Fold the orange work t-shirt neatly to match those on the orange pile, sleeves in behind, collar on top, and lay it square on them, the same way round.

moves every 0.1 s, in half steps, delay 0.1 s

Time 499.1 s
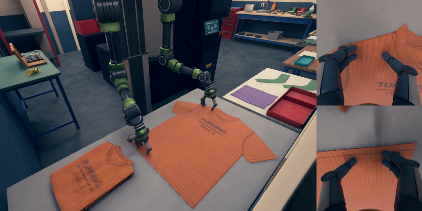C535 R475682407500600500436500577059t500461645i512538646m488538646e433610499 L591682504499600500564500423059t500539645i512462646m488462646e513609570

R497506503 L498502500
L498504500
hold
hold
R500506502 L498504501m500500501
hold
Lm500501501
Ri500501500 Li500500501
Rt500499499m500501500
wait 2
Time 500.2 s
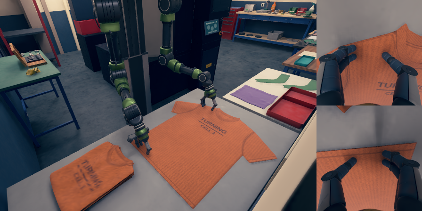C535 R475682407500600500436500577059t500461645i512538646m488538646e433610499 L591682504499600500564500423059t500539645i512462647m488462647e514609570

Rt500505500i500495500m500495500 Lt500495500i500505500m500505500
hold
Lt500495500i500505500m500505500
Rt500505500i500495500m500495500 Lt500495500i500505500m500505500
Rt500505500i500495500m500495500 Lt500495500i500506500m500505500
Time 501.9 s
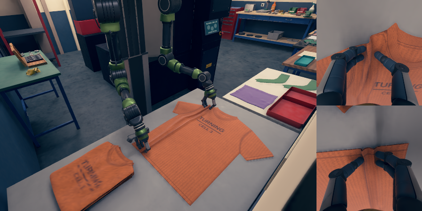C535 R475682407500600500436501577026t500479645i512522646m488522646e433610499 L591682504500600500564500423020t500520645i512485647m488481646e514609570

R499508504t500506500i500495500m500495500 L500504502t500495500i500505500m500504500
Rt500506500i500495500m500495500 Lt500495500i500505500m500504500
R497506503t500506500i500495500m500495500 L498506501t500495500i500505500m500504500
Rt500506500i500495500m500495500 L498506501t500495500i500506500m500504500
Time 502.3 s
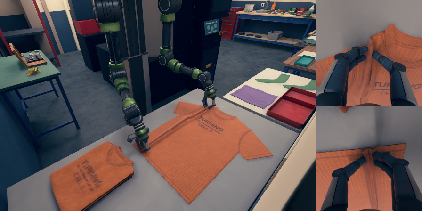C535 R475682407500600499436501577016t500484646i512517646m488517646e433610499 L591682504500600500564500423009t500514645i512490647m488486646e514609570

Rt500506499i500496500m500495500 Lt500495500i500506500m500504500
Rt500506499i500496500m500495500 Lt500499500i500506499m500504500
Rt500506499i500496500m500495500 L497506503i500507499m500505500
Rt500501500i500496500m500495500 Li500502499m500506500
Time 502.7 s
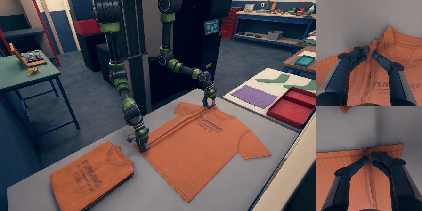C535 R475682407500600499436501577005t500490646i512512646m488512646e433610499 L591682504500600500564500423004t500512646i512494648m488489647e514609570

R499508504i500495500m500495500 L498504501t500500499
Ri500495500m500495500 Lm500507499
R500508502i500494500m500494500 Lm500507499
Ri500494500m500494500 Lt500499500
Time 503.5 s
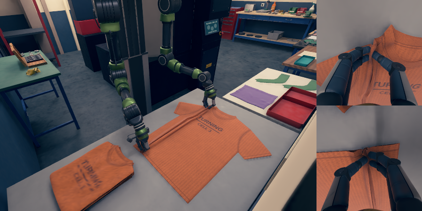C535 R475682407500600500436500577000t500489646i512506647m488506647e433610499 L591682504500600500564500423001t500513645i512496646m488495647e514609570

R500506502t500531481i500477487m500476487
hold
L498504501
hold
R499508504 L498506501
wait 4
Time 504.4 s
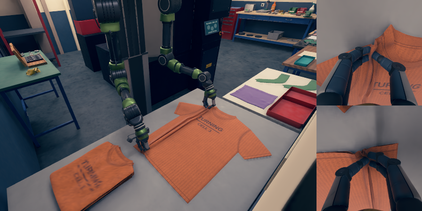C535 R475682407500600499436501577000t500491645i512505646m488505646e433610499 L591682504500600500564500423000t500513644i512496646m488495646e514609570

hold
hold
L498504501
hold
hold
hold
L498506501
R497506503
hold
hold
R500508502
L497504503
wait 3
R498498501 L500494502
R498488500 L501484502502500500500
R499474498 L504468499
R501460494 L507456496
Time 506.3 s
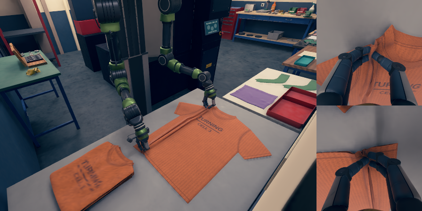C535 R475682407500600500436500577000t500492645i512505646m488505646e433610499 L591682504499600500564500423000t500512644i512496646m488495646e513609570

R507448489 L511446490
R512440486 L514442487
R515434481 L517436482
R518432478 L518432478
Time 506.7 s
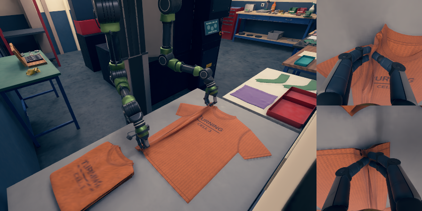C535 R476675405500600500436500577000t500492645i512505646m488505646e433610499 L593674503500600500564500423000t500512644i512496646m488495646e514609570

R521430474 L521428474
R523428473 L521428472
R521428472 L523430473
R521432472 L523432475
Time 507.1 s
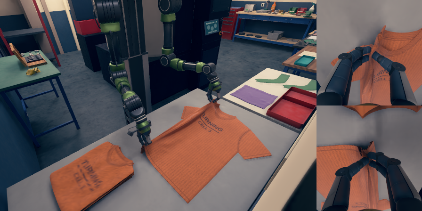C535 R479664401500600500436500577000t500492645i512505646m488505646e435610495 L596663499500600500564501423000t500512644i512496646m488495646e518610567

R515450481 L515450483
Rt500528482
L500490498
L500496500
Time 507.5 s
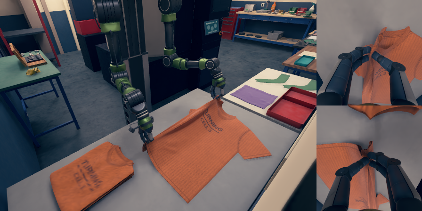C535 R482655398500600500436500577000t500492645i512505646m488505646e437610490 L599655496500600501564501423000t500512644i512496646m488495646e522610564

hold
hold
hold
hold
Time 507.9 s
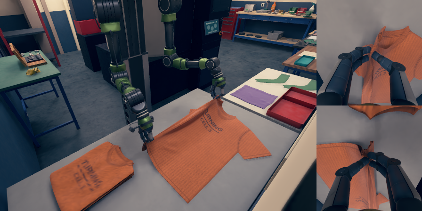C535 R482655398500600500436500577000t500492645i512505646m488505646e437610490 L599654495499600501564501423000t500512644i512496646m488495646e522610563

R500498500
hold
R500498500
R498500500
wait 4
R506476491499500498500 L508478492497508495500
R515454481495500495500 L517458482494514492500
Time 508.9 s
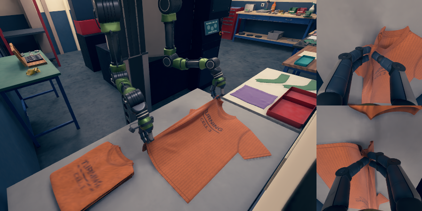C535 R482655397500600500436500577000t500492645i512505646m488505646e437610490 L599654495499600500564501423000t500512644i512496646m488495646e522610563

R524432471491500494500 L526436471490514491500
R527426468489500493500 L529430468490510491500
R530424464489500493500 L529426466489504493500
R530424464490500491500 L530424464490502491500
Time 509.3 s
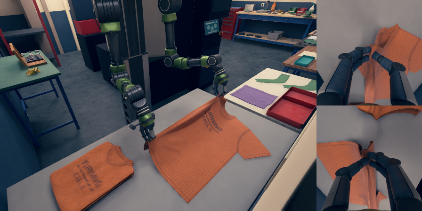C535 R486647393503600496436505577000t500492645i512505646m488505646e439609486 L602647491503600496559495419000t500513644i512496646m488495646e525610561

R530424464492500492500 L529424466490500491500
R530424464490500491500 L530422464490500491500
R530428464490500491500 L530426464490500491500
R530432464490500491500 L530432464491500494500
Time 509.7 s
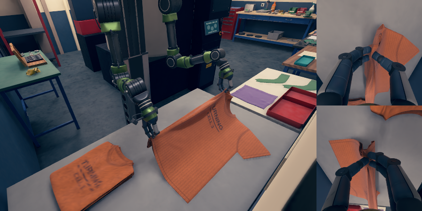C535 R491635387507599491436511576000t500492645i512505646m488505646e442609480 L608635485508599491558488420000t500513645i512496646m488495646e529609557

R528440464 L529440466491500494500
R527448468493500494500 L527448468493500494500
R524460471495500495500 L524460471493500494500
R520470476495502495500 L520470476
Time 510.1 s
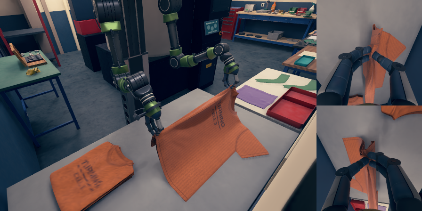C535 R496625381511599487437517575000t500492645i512505646m488505646e445607474 L613625479512598486558482420000t500513645i512497646m488495646e535608552

R512480484 L512482486497500497500
R506490493 L506490493
R500496498498500500500
hold
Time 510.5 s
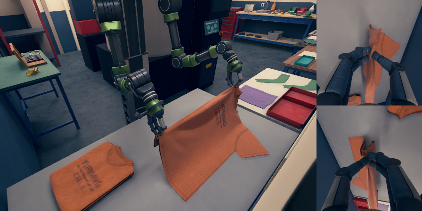C535 R499621378513598485438520576000t500492645i512505646m488505646e446606471 L615621476513598484557479421000t500513645i512497646m488495646e538607550

hold
hold
hold
hold
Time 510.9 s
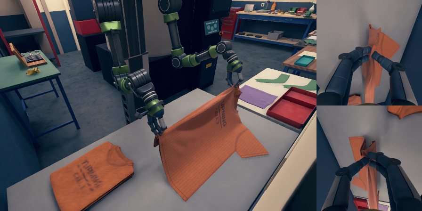C535 R499621378513598484437520575000t500492645i512505646m488505646e446606471 L615621476514598484557479421000t500513645i512497646m488495646e538607550

hold
hold
hold
hold
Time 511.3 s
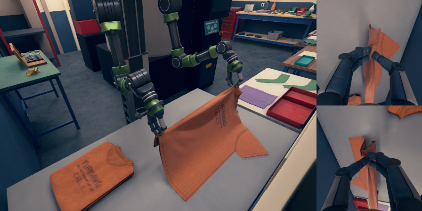C535 R499621378513598484437520575000t500492645i512505646m488505646e446606471 L615621476514598484557479421000t500513645i512497646m488495646e538607550

hold
hold
hold
hold
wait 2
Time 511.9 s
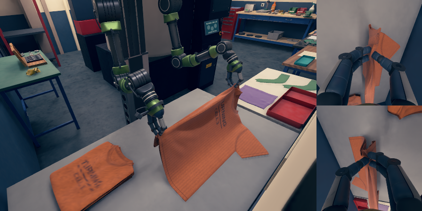C535 R499621378513598484437520575000t500492645i512505646m488505646e446606471 L615621476514598484557479421000t500513645i512497646m488495646e538607550

Re499488504 Le498488501
Re496480507 L500500502e495480505
R500500502e495470511 Le492470508
Re495464513 Le489464510
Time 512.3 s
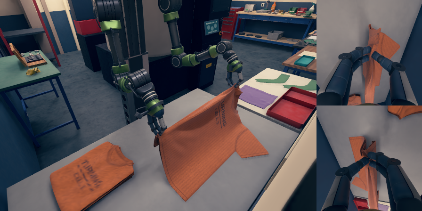C535 R499621377513598484437520575000t500492645i512505646m488505646e446605471 L615621476514598484557479421000t500513645i512497646m488495646e538606550

Re494458515 Le489458510
Re492454515 Le487452511
Re492450515 Le487450511
Re495448513 Le487448509
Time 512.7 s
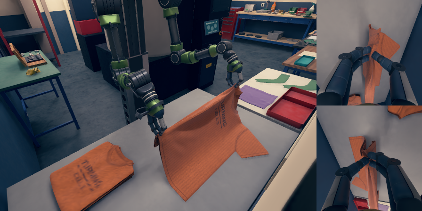C535 R499621378513598485437520575000t500492645i512505646m488505646e445599473 L615621476514598484557479421000t500513645i512497646m488495646e536599552

Re495448513 Le489448510
Re495448511 Le490448508
R497498503e496452509 Le492452506
Re496456507 L497498503e494456507
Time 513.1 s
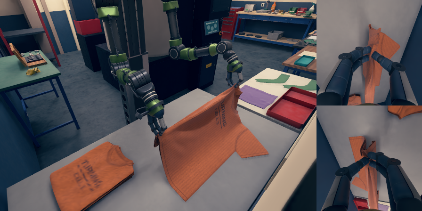C535 R499621378513598485437520575000t500492645i512505646m488505646e444591475 L615621476513598484557479421000t500513645i512497646m488495646e534591553

R498496501e497464505 Le495464503
Re500470502 L500496502e497470503
L500496502e500480500
hold
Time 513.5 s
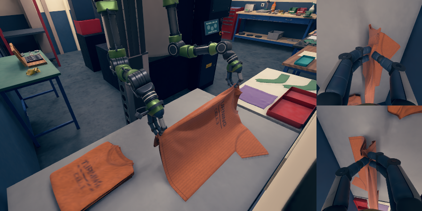C535 R499621378513598484437520575000t500492645i512505646m488505646e444584477 L615621476514598484557479421000t500513645i512497646m488495646e533585554

hold
hold
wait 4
R497508505498500500500 L497508503
R494518509496500499500 L497520505498500500500
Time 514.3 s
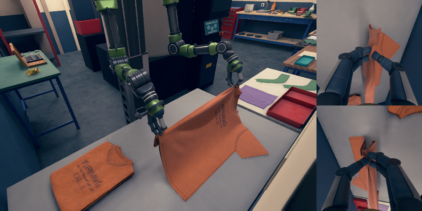C535 R499621378513598484437520575000t500492645i512505646m488505646e443583477 L615621476514598484557479421000t500513645i512497646m488495646e532583554

R490532514496500501500 L491532512
R485538519496500501500 L485538517496498499500
R477544527494500500500 L477546527496498499500
R470550536 L470550536495496497500
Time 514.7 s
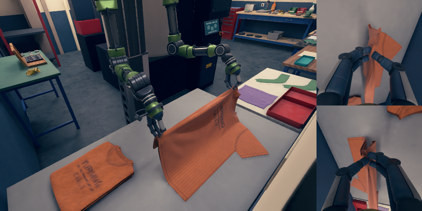C535 R497626379513598482437522575000t500492645i512505646m488505646e442584480 L614626477514598483557478421000t500513645i512497646m488495646e531584556

R462558544494500499500 L464558545
R459562548494500499500 L461562550495496497500
R459566549492500498500 L460566552495496497500
R459568549492500498500 L460568552495496497500
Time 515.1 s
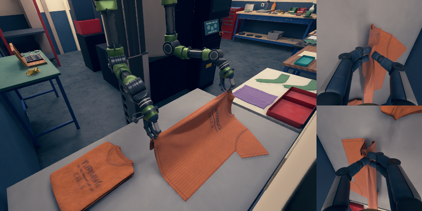C535 R492636386513597479437524574000t500492645i512505646m488505646e438585488 L609636484515597481559476423000t500513645i512497646m488495646e524585562

R459568549492500498500 L459568549495498497500
R458568551494500499500 L459568549495498497500
R458568551492500498500 L458568551495498497500
R456568551492500498500 L458568551495496497500
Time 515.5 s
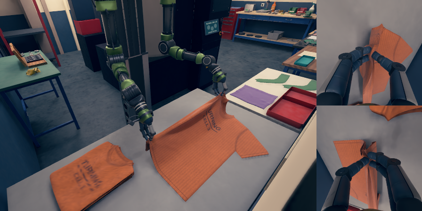C535 R486647394514596476438528573000t500492645i512505646m488505646e434585498 L602647491517596478559472424000t500513645i512497646m488495646e516585568

R456568551492500498500 L458568551493496494500
R456568551492500498500 L458570551493496494500
R458568551492500498500 L458570551493496494500
R456570551493500496500 L458570553493496496500
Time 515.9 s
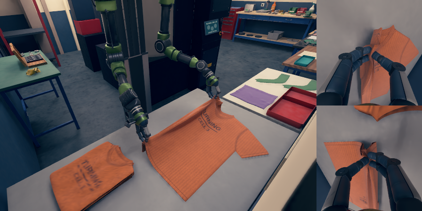C535 R479658401516595472438531572000t500492645i512505646m488505646e431584506 L596658499520595476560468426000t500513645i512497646m488495646e508584574

R458570551491500496500m500477487 L458568551493498496500
R457570549491500496500 L458568551493500494500
R456568551490500498500 L458568551493500494500
R457566549490500498500 L458568551493500494500
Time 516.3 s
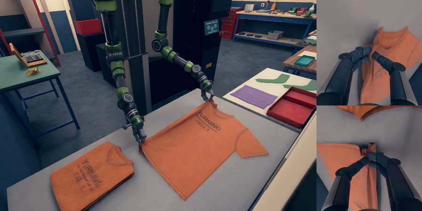C535 R473669409518593468438536570000t500492645i512505646m488505646e430583512 L589669507522593472560464428000t500513645i512497645m488495646e503583576

R462556546490500498500 L464556547493500494500
R467544539491498496500 L469544540494500492500
R474530531491498494500 L476530531494500492500
R480520524491498494500 L481520526494498492500
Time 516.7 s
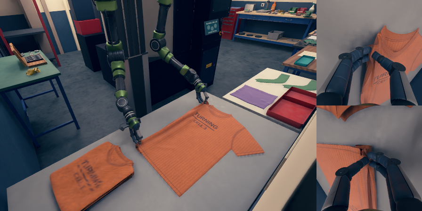C535 R467678416520591464439540568000t500492645i512505646m488505646e431582515 L583678514525592469558460430000t500513645i512497645m488495646e499582576

R485512517 L485510519m500523487
R489506512 L490506514497498497500
hold
hold
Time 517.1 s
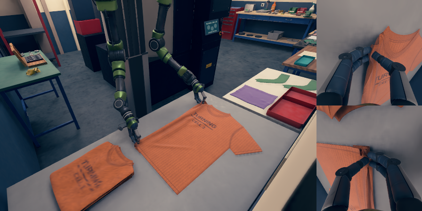C535 R464680419522589461439544566000t500492645i512505646m488505646e432582517 L581680517528590466558456431000t500513645i512497645m488495646e497581576

hold
hold
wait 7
R497500503500502500500t500527483i500479488m500479488 Lt500473484i500520489m500522488
Rt500512492i500494495m500493495 L498498501500502500500t500487493i500505496m500507495
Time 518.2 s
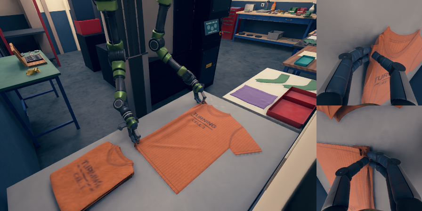C535 R464680419522589461439544566000t500492645i512505646m488505646e432582517 L581680517528590466558456431000t500513645i512497645m488495646e497581576

R496500507502502500500t500486500i500517500m500517500 L497496503502502500500t500510500i500481501m500483500
R496496507503502503500t500472501i500528501m500528501 L497494505t500523501i500470501m500472501
R494494507505502503500t500469502i500530501m500530501 L494494507503500503500t500527502i500468501m500470501
R494492507507500504500t500481501i500518500m500519500 L494492507505500503500t500517501i500481500m500481500
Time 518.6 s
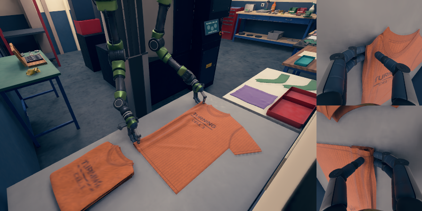C535 R464680420521590462439543567033t500474645i512524647m488523647e432582518 L581680517527590467558457430033t500527645i512477647m488477647e496581576

R494492507507500504500t500494500 L494492507507500506500t500506500i500492500m500492500
R494492507509500504500i500502500m500507500 L495492505509500506500m500497500
R497488505511500505500t500501500m500505500 L497486503508500508500t500499500
R498480501511502505500m500501500 L498480501510500509500
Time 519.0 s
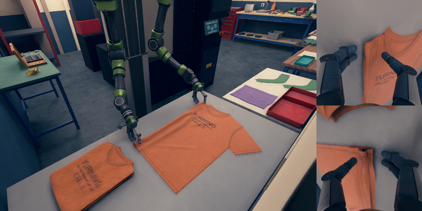C535 R463679421519592466439538569057t500462645i512536646m488537646e432581519 L580679518525592470559461429056t500538646i512464647m488464647e495581577

R500470500515502508500m500499500 L500468500512500511500
R503456495518502511500 L501458496516500512500
R509444488522500512500 L509444490519500515500
R513434481524502512500 L515436483521500516500
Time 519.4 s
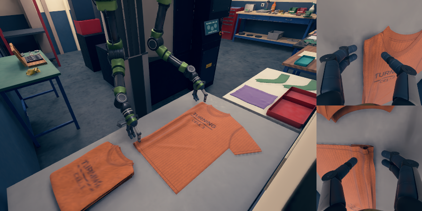C535 R463674421515595474437530572056t500463645i512536647m488537646e431581521 L580674518519595477561470426056t500537646i512464647m488464647e494580579

R522428468525502515500 L528428472522500518500
R531426458527502515500 L536428462524498518500
R528442462521502514500 L533442467519498515500
L522464479
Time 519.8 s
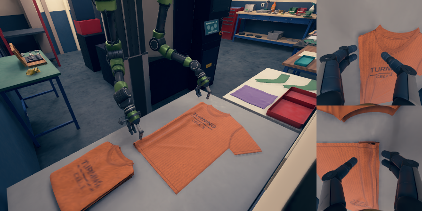C535 R467663416508599487436515575056t500463645i512536647m488537646e429582517 L583663514510599488562485423056t500537646i512464647m488464647e498581579

hold
R500494500502502500500
hold
hold
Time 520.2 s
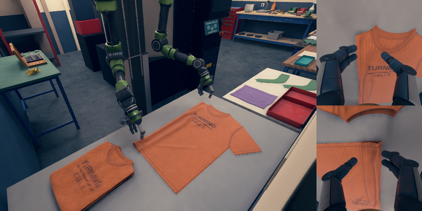C535 R468660414505599491436510576056t500463645i512536647m488537646e430583512 L585660512507599491563489423056t500537646i512464647m488464647e502582577

hold
R516480477502500499500 L518480478502498500500t500499500i500501500
R534460455505500497500t500508499i500494499m500494500 L536458453503498503500t500492498i500506499m500506499
R549440436504500499500t500503500i500497500m500497500 L554440433505500503500t500497500i500503500m500503500
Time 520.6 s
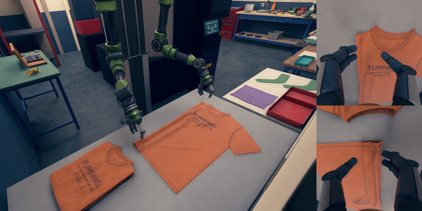C535 R469659413505599491437510577056t500463645i512536647m488536646e430583512 L586659511507599492563489423055t500536646i512464647m488464647e502582577

R556436434506500501500t500508499i500493500m500494500 L558436426505502503500t500492498i500507499m500507499
R556436432t500499500i500500501m500499500 L560438424505502503500t500501501i500500501m500501501
R556438432503500503500i500501500 L560438426t500502501
R554440431503502503500t500497501i500502500 L560440426503502503500
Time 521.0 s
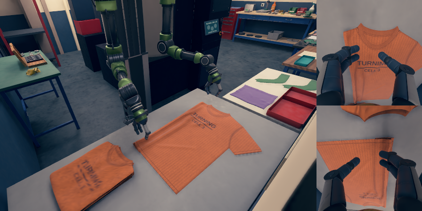C535 R478649402505600494437508577046t500469645i512531647m488532646e433585501 L596649499505600495563493423045t500531645i512469647m488469646e513585570

R554442433503502503500 L557442428503502503500i500499500m500499500
R554446433503502503500 L558448426503502503500
R556452432504500501500 L558452426503502503500
R556456432504500501500 L558458426503504503500
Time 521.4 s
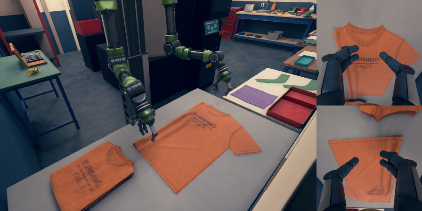C535 R487640391503600496437505578049t500466646i512532647m488532646e438585488 L605640487503600497562495422048t500533646i512468647m488468647e525585560

R556462432503500503500 L560462426
R554468433503502503500 L560468426503502503500
R556474434503502503500 L559472428503502503500
R554480433503502503500 L557480428503502503500
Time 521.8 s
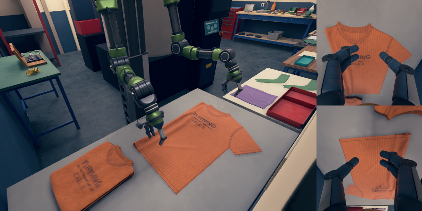C535 R496635380501600498437502578049t500466646i512532647m488532646e445582474 L615635475501600499561498421048t500533646i512467647m488468647e537582549

R551486436 L554486431
R538490454 L539490450502502500500
L521494472
R506496493500500500500
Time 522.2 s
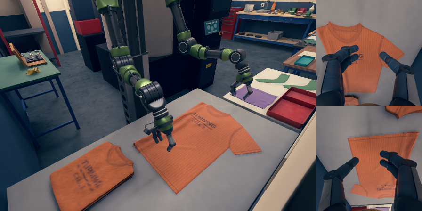C535 R504633370500600500438500578049t500466646i512532647m488532646e452578462 L623633465500600501560501420048t500533646i512467647m488468647e548577539

hold
hold
hold
hold
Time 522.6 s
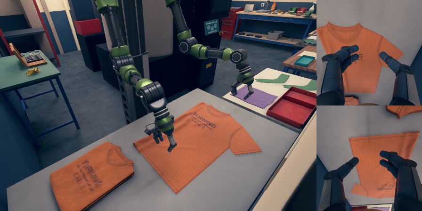C535 R504632370500600500438500578049t500466646i512532647m488532646e453577461 L624632464500600501560500420048t500533646i512467647m488468647e549576537

hold
L500500500
hold
L500498502
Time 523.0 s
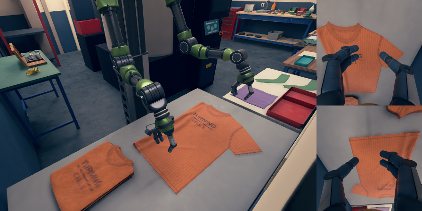C535 R504633370500600500438500578049t500466646i512532647m488532646e453577461 L624633464500600501560500420048t500533646i512467647m488468647e550576537

hold
hold
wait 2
R500504502 L498506501
R500516502e503514497 L498516501e503514497
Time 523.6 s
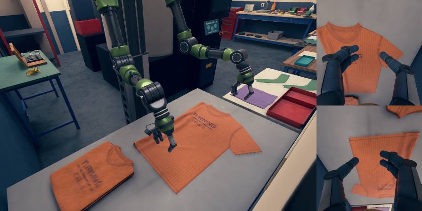C535 R504633370500600500438500578049t500466646i512532647m488532646e453577461 L624633464500600501560500420048t500533646i512467647m488468647e550576537

R498530501e503530497 L498530501e503530497
R498546501e503546497 L500546502e503546497
R498558501e503552497 L500558502e503552497
R500566502e503554497 L500566502e503554497
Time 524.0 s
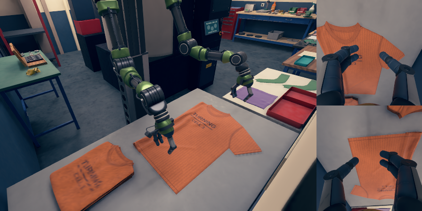C535 R504637370500600500438500578049t500466646i512532647m488532646e453581461 L624637464500600501560500420048t500533646i512467647m488468647e550579537

R500564502e503554497 L500564502e503554497
R500558502e503554497 L498558501e503554497
R500554502e503554497 L498554501e503554497
R498554501e503554497 L498554501e503554497
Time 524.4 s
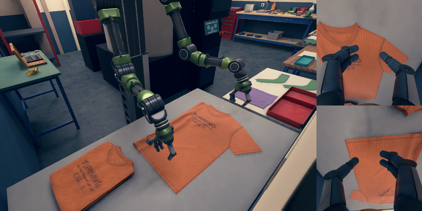C535 R504647370500600500438500578049t500466646i512532647m488532646e453590461 L624647464500600501560500420048t500533646i512467647m488468647e550588537

R498552501e503554497 L500552502e503554497
R498552501e503554497 L500552502e503554497
R500552502e503554497 L500552502e503554497
R500552502e503554497 L500554502e503554497
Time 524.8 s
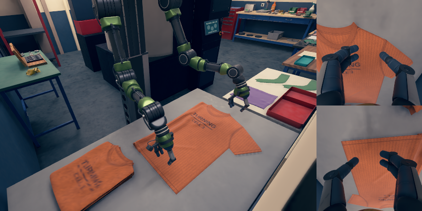C535 R504656370500600500438500578049t500466646i512532647m488532646e453599461 L624656464500600501560500420048t500533646i512467647m488468647e550597537

R500554502e503554497 L498554501e503554497
R500554502e503554497 L498554501e503554497
R500554502e503554497 L498554501e503554497
R500552502e503554497 L500554502e503554497
